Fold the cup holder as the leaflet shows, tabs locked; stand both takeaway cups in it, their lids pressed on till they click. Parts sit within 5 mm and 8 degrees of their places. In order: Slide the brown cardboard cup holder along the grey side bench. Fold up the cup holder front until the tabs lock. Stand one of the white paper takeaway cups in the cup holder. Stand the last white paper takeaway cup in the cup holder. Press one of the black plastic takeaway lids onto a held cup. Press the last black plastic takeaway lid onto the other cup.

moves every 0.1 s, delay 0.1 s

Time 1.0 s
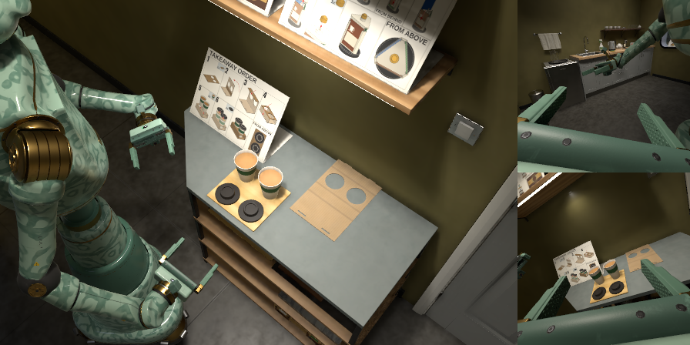C556 R456821398555508583580525445110e373769358 L419808470527508404408530476110e337777516

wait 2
L502502502502500500500
L505505505505499499500
L509509508508498497500e504498508
L513512512511497496500e506497512
L516516517515497495500e507495515
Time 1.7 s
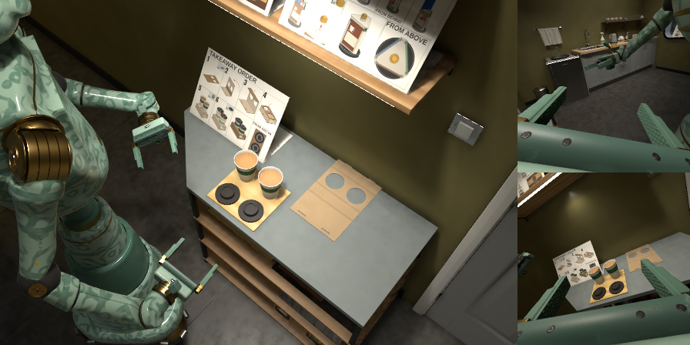C556 R457821398555508583579525445110e373769358 L422812473530517406409536478110e338777519

L520518523519496494500e509494517
L524519530523496492500e509493519
L528519537526495489500e510491521
L533518546530495486500e511489524
L537514556533495483500e512486526
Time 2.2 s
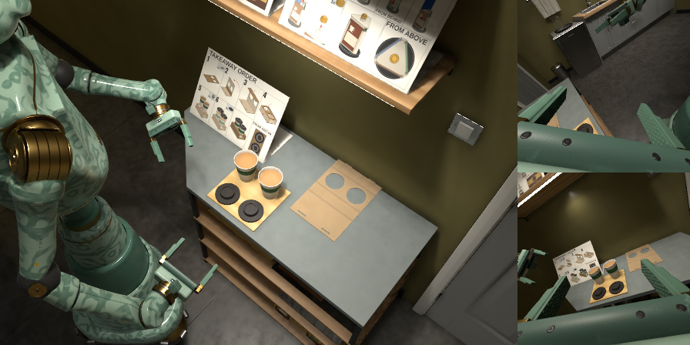C556 R457821398555508583579525445110e373769358 L436822491542548423419558492110e344772530

L540507566536496480500e512484528
L543498574540497477500e512481530
L546486581543498474500e511478531
L547470586547500471500e511475532
L547454586550503468500e510473531
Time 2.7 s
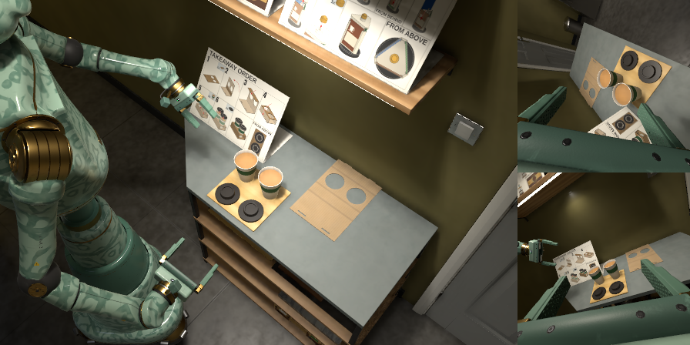C556 R457821398555508583579525445110e373769358 L457819526567564464446576535110e350764542

L545438580553508467500e510471530
L540425569557512467500e509470527
L534416554559515467500e508469524
L528413536561518468500
L521416519563520471500
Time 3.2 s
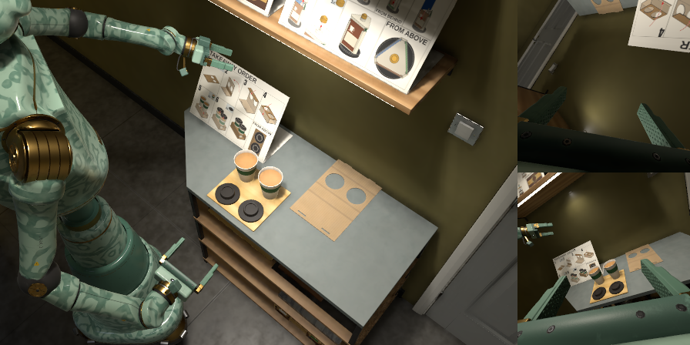C556 R457821398555508583579525445110e373768358 L479778563597525498500509600110e356745560

L514423504565521473500
L507432492565522475500
L502443483565523477500
L496456479565524479500e507473510
L491466477565525479500
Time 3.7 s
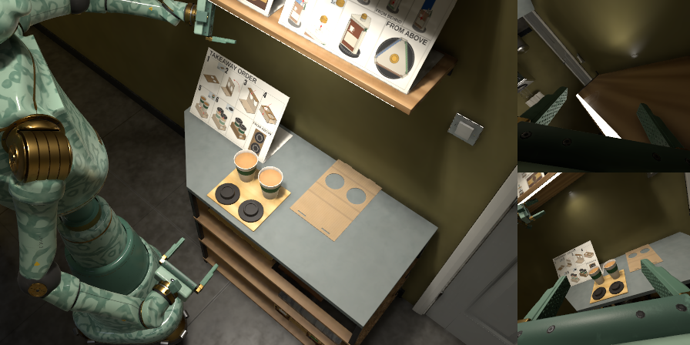C556 R457821399555508583579525444110e373769358 L482751562595501468515410541104e360731566

R496499495 L495495494501500500500
L493493488482493508503
hold
hold
hold
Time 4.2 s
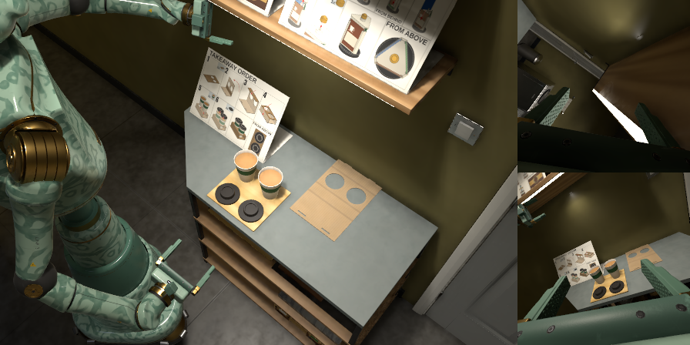C556 R455821397555507583580524445110e372768358 L479750558594500465513408537102e360733565

R507499507499499500500 L503503501502499500508
R502496508499498500500 L494510492502500500500
R501492513499497499500 L479514477504502501500
R504489518498496499500 L469514468507504501500
R507487525498495499500 L466515462508506500500
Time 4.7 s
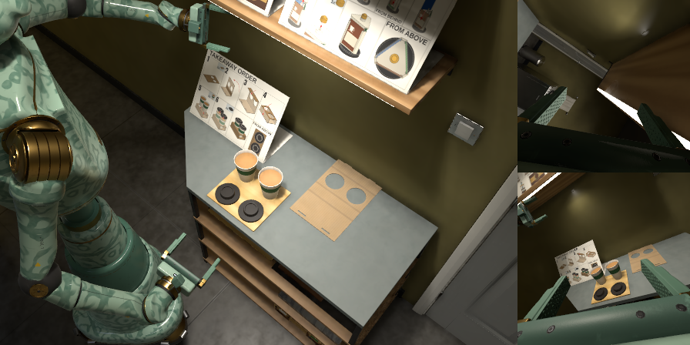C556 R458818404552509585582523448110e373769358 L473755551593502463514406530110e352736566

R509485529497494499500 L465515460508506499500
R509484531497493499500 L464514458508506499500
R508483531497493498500 L462514458508507499500
R507483530497493498500 L461514458508507499500
R507483531497493499500 L461513460509507499500
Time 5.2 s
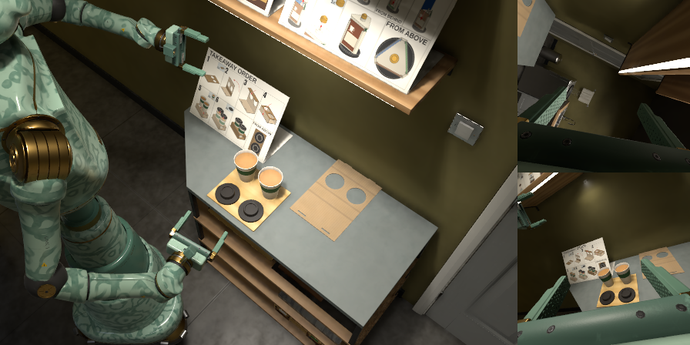C556 R463810420542512590588518457110e378769357 L454763530588507454515402513110e337741567

R508482531497492499500 L460511467511509499500
R507482531497492498500 L460509476513511499500
R506483531497493498500 L464504490514512499500
R505483531497493499500 L468500503515512498500
R504482531497492499500 L473497514516512498500
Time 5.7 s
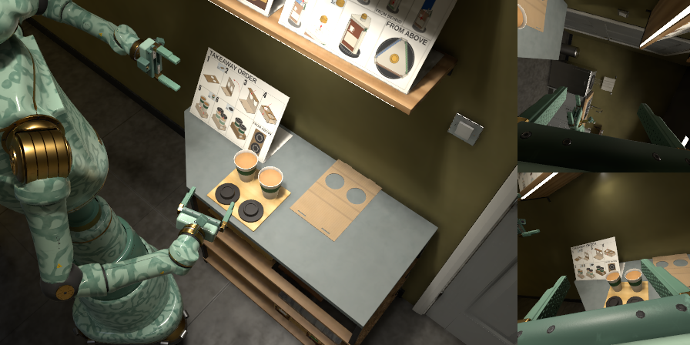C556 R466801437529516594594514468110e388769356 L435766520579518442512402487110e326733571

R504481531496492498500 L476495521515512499500e491464513
R504482531496492498500 L478494523515512499500
R503481531497492498500e526500506 L478493524515512499500
R502481530497492498500e526500508 L478493525515512499500
R501481530497492499500 L478493526515512499500
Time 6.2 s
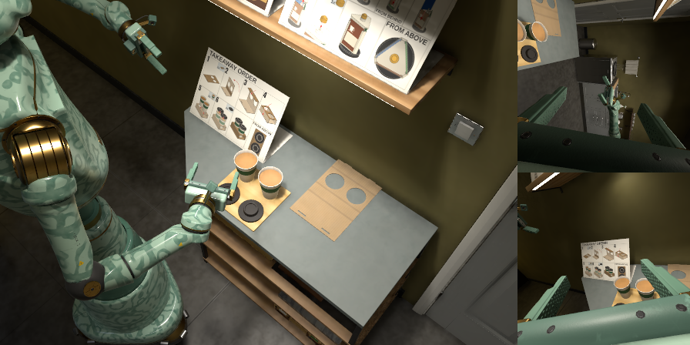C556 R468792454516521596598509482110e402769358 L423763532567534434504409458110e319717576

R501481530496492499500 L478494525516512499500
R500480531496492498500 L478494525516511499500
R500481530496492498500 L478494526515511498500
R499480529497492498500 L478493526515512498500
R498480529497491498500 L478493526515512499500
